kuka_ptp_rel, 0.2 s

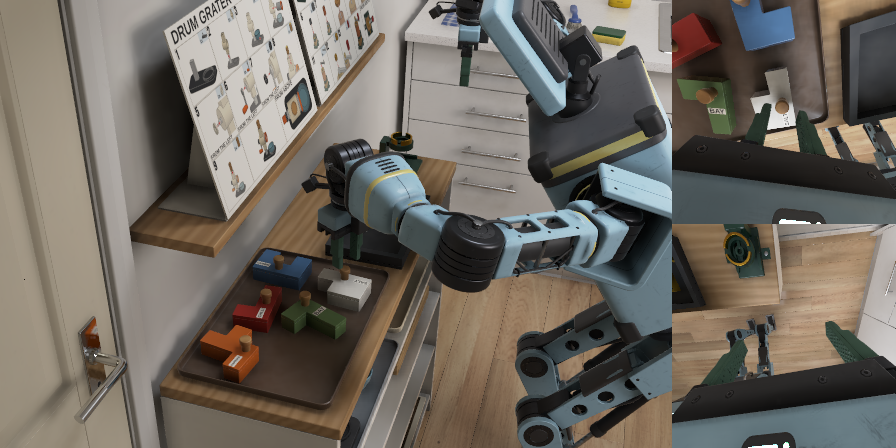R joints 164 70 -91 119 -57 115 -124, 359 -341 237, 0 0 -100, 0 -100 0, 110. L joints 138 47 -96 96 100 -93 13, 543 260 85, 1 0 -100, -59 -81 0, 36. Torso joints 323. Base. Camera 340 1582 1010, 14 -83 -54, -98 -17 1

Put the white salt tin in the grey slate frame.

L: PTP_REL {A1 -0.10, A2 -0.15, A3 0.02, A4 -0.47, A5 0.30, A6 -0.38, A7 -0.45}
